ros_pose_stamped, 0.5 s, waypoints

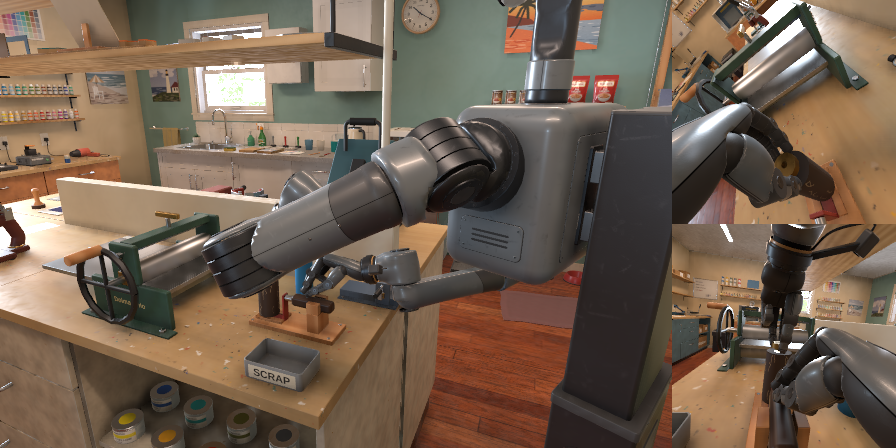R 458 155 103, 39 63 -68, 86 1 50, 0, tips 16 41 123, 24 50 125, 6 51 125, -13 41 62. L 561 196 140, -1 0 -100, -86 -52 1, 29, tips 16 -24 124, 26 -70 125, 6 -69 124, -14 -43 56. Base. Camera -234 692 529, 71 -64 -29, -67 -74 -1
right_pose: {position: {x: 0.4580, y: 0.1546, z: 0.1035}, orientation: {x: -0.581, y: -0.707, z: -0.399, w: 0.053}}
right_gripper: {position: 0.0000}
right_thumb: {thumb_x: 0.0161, thumb_y: 0.0412, thumb_z: 0.1235}
right_index: {index_x: 0.0238, index_y: 0.0504, index_z: 0.1249}
right_middle: {middle_x: 0.0056, middle_y: 0.0511, middle_z: 0.1248}
right_ring: {ring_x: -0.0133, ring_y: 0.0413, ring_z: 0.0621}
left_pose: {position: {x: 0.5611, y: 0.1957, z: 0.1401}, orientation: {x: 0.871, y: -0.492, z: -0.003, w: 0.002}}
left_gripper: {position: 0.0286}
left_thumb: {thumb_x: 0.0165, thumb_y: -0.0242, thumb_z: 0.1237}
left_index: {index_x: 0.0256, index_y: -0.0700, index_z: 0.1247}
left_middle: {middle_x: 0.0056, middle_y: -0.0687, middle_z: 0.1245}
left_ring: {ring_x: -0.0136, ring_y: -0.0432, ring_z: 0.0560}
base: {forward: 0.0000, left: 0.0000, turn_left: 0.000}

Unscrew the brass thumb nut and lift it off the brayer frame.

right_pose: {position: {x: 0.4596, y: 0.1550, z: 0.0928}, orientation: {x: -0.585, y: -0.708, z: -0.392, w: 0.056}}
right_thumb: {thumb_x: 0.0179, thumb_y: 0.0468, thumb_z: 0.1219}
right_index: {index_x: 0.0238, index_y: 0.0456, index_z: 0.1237}
right_middle: {middle_x: 0.0056, middle_y: 0.0461, middle_z: 0.1233}
right_ring: {ring_x: -0.0133, ring_y: 0.0413, ring_z: 0.0622}
left_pose: {position: {x: 0.5594, y: 0.1970, z: 0.1387}, orientation: {x: 0.503, y: -0.864, z: -0.003, w: 0.006}}
left_gripper: {position: 0.0402}
left_thumb: {thumb_x: 0.0165, thumb_y: -0.0182, thumb_z: 0.1236}
left_index: {index_x: 0.0256, index_y: -0.0750, index_z: 0.1247}
left_middle: {middle_x: 0.0056, middle_y: -0.0747, middle_z: 0.1244}
left_ring: {ring_x: -0.0134, ring_y: -0.0407, ring_z: 0.0650}
base: {forward: 0.0002, left: 0.0000, turn_left: 0.000}
